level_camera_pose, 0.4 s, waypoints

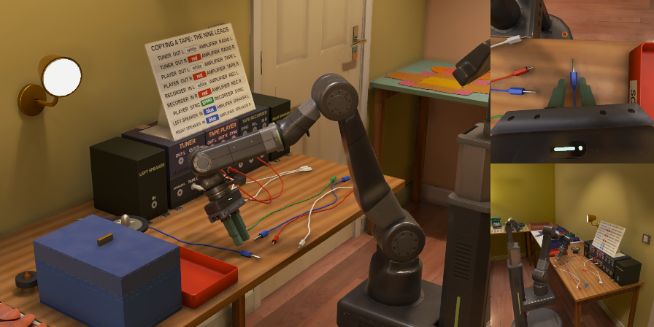R -15 891 1805, 43 86 -26, -50 0 -86, 23. Base. Camera 1738, 0 35 94, 100 1 0
R496723701543586474450500414023 B500500500

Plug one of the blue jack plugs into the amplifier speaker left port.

R498730699542586472445500416023
